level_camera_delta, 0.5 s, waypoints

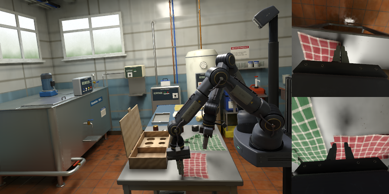R 301 514 1311, -20 98 3, -17 0 -99, 23. L 130 552 1095, 8 100 -1, -98 8 16, 2. Base. Camera 1433, -1 15 99, 100 8 0

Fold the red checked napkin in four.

R493546497502511509510 L505500507500500500502 B500500500
